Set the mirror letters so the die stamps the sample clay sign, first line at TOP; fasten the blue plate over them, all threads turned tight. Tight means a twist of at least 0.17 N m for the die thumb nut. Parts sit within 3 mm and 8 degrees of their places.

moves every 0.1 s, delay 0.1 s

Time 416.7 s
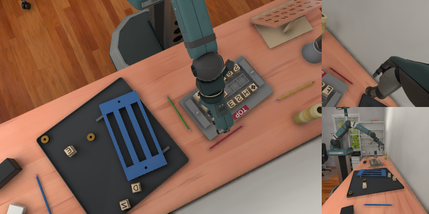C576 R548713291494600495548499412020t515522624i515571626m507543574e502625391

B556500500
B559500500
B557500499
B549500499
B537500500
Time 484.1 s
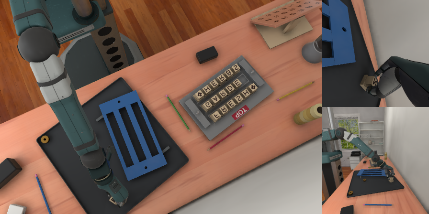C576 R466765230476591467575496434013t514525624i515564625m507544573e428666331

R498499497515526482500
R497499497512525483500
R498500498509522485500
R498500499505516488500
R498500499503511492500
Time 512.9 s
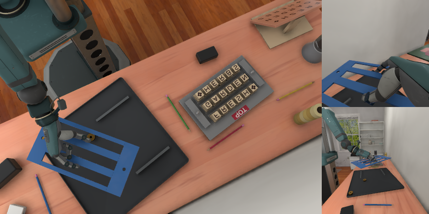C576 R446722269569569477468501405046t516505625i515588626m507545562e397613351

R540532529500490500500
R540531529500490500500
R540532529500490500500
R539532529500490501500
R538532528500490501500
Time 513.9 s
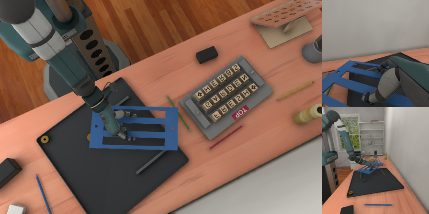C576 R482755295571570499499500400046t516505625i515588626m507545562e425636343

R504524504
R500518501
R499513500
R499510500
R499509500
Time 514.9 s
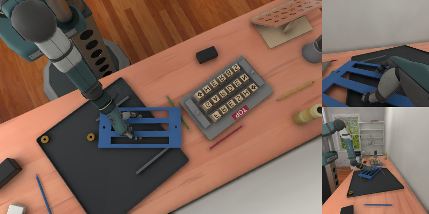C576 R485769297571570501501500400046t515505625i515588626m507545562e431649339

Rt500507500i500493500
Rt500499500i500501500
Rt501497500i501503500
Rt501495500i501505500
Rt501494500i501506500m500499505
Ri500504500m500498507
Rt500498500m500499508
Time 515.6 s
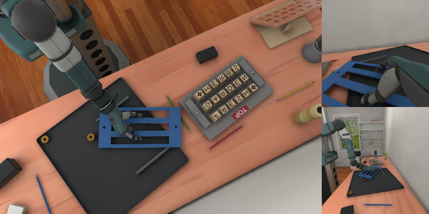C576 R485769297571570501501500400055t516500624i515594626m507545563e431649340

Rm500500506
Rm499500505
hold
hold
Rm500500501
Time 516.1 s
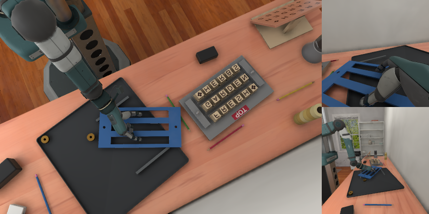C576 R485769297571570501501500400057t516497624i515596626m506543574e431649340

R500499500
R500493500
R500484500
R499473499
R497465497500500501500
R490460491499500504500
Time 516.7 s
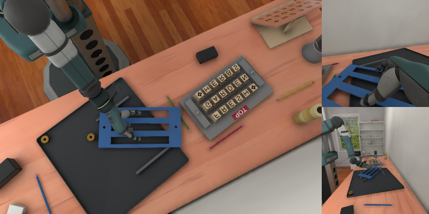C576 R484762297571570501501500400057t516497624i515596626m506543574e429644341

R481457484498500507500
R474455477497500510500
R469455472497500512500
R467456470498500513500
R466456469499499514500
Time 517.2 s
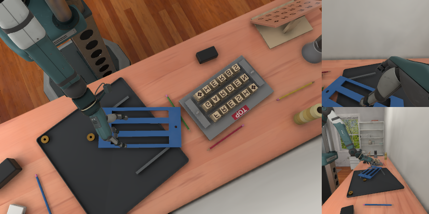C576 R473740286560580497501496400057t516497624i515596626m506543574e415624347

R466456468499499514500
R465457468499499513500
R468460471499499512500
R471466475500498510500
R479475481500499508500
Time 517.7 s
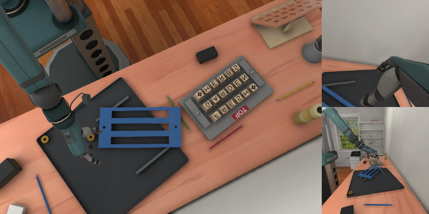C576 R456719271541591497505495400057t516497624i515596626m506543574e400612355

R485483486500499505500
R492491493
R497497497500500501500
R499500500
hold
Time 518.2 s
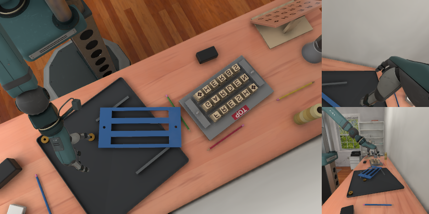C576 R450713267535594498506496400057t516497624i515596626m506543574e396610356

B500500499
B500500489
B500500472
R499500500 B500500454
R498500499 B500500446
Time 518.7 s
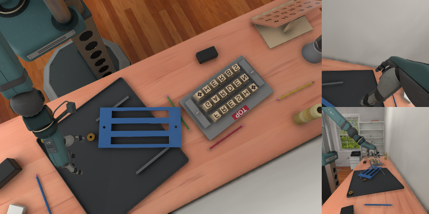C576 R444713264534594496501496400057t516497624i515596626m506543574e395610356

B500500450
B500500464
R501500501 B499500484
R502500501 B495500497
B487500502
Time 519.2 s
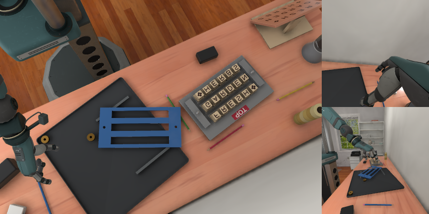C576 R425713258534594492488496401057t516497624i515596626m506543574e388610356

B477500502
B467500501
B459500500
B451500500
B444500500
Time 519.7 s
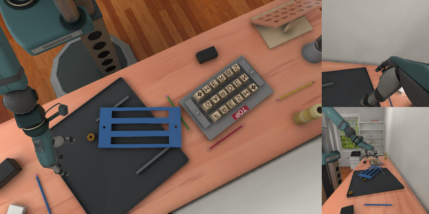C576 R439713265534594492489496401057t516497624i515596626m506543574e399610361

B438500500
B433500500
B429500500
B426500500
B425500500
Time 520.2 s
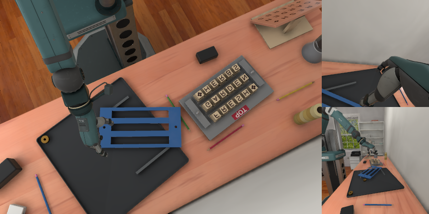C576 R469713280534594492489496401057t516497624i515596626m506543574e428610376

B426500500
B427500500
B430500500
B433500500
B438500500
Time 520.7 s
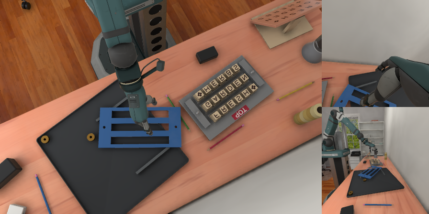C576 R503713296534594492489496401057t516497624i515596626m506543574e462610392

B443500500
B451500500
B459500500
B467500500
B476500500
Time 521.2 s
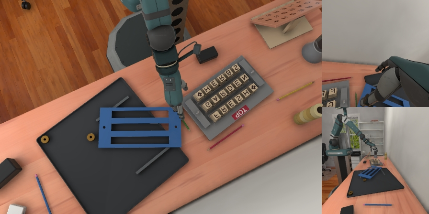C576 R526713308534594492489496401057t516497624i515596626m506543574e486610405

B486500500
hold
hold
hold
hold
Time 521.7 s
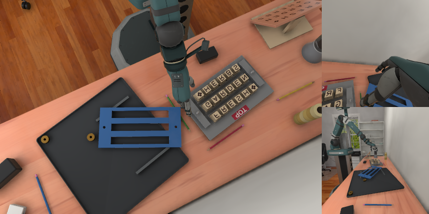C576 R530713310534594492489496401057t516497624i515596626m506543574e492610408

hold
Ri500501500m500500502
Rt500497500i502504500m499502516
Rt500494500i504507500m498517537
Rt500492499i505508499m498549547
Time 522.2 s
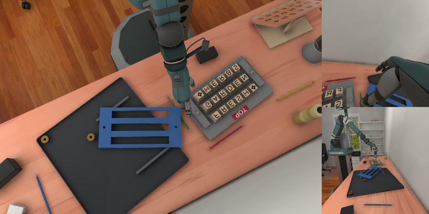C576 R530713310534594492489496401060t515496624i516598625m505543584e492610408

Rt500493499i504506499m499558534
Rm500541513
Rm500522501
Rm500509499
hold
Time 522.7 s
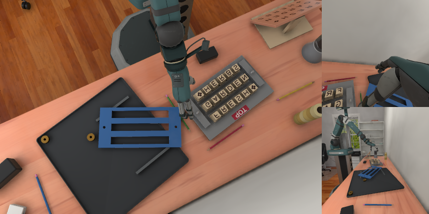C576 R530713310534594492489496401096t516488623i521605624m504602626e492610408

hold
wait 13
R494505498500500502500t500504501i500498501m500497500
R486512496500499503500t500510502i500495501m500494500
R475522493500499506500
R466531490501498508500i500495500m500494500
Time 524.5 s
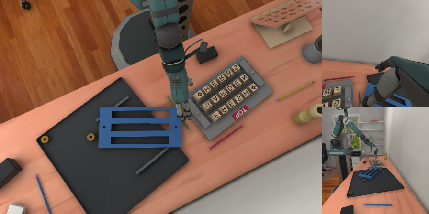C576 R528716309532594492489495401096t516491624i521603625m504603625e492611406

R459538487501497510500i500496500m500495500
R454542485502497511500t499506501i500497501m500498501
R451544485502497511500t499501500i500498500m500498500
R451544486502496511500t500508501i500495501m500497500
R454543487502496510500t501515501i500489501m500493500
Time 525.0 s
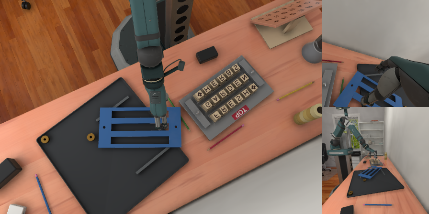C576 R507735303516599496495497400082t515500625i521596626m504597626e488620393

R458542488502496509500t500497499i500502499m500499500
R466541490502497507500i500504499m500502500
R474538493501498505500
R485531496500499503500
R493523499
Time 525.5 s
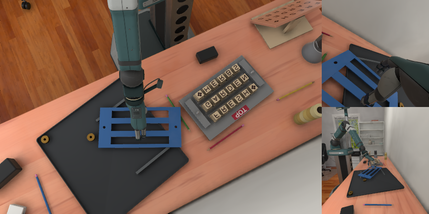C576 R488756298502600500501500400081t515499624i521595626m504595625e482634380

R498513501
R500505500
R500500500
hold
hold
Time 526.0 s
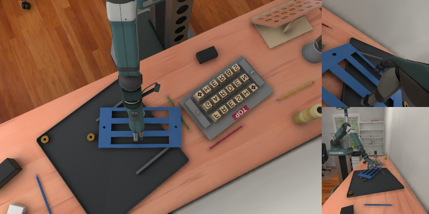C576 R486763297501600500501500400083t515498624i521596626m504596625e481638377

hold
R500504500
R501509500
R501512500
R500512500
R500510500
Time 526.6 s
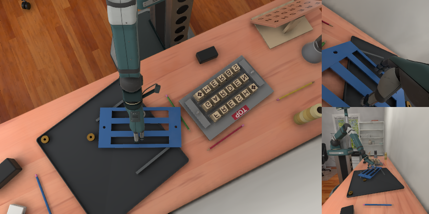C576 R487766297501600500501500400083t515498624i521596626m504596625e481640376

R500509500
hold
R500502500
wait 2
Rt500506500i500496500m500495500
hold
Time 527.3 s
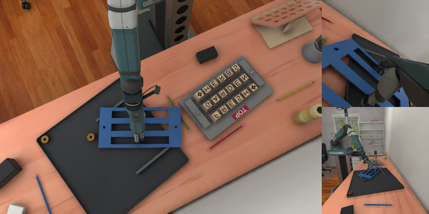C576 R487769297501600500501500400083t515498624i521596626m504596625e481643374

Rt500506500i500496500m500495500
Rt500506500i500496500m500495500
Rt500501500i500496500m500495500
Ri500496500m500499500
Rt500507500i500498500m500499500
Rt501519500i500492501m500496500
Rt501528498i500486500m500492499
Rt502529498i500483500m500490499
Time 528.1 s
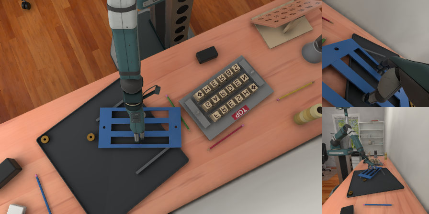C576 R487769297501600500501500400070t515505624i521590626m504590625e481643374

Rt501528497i500482499m500489499
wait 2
Ri499483499
R500497501
R500492501
R500486500
R500482500
R500481500
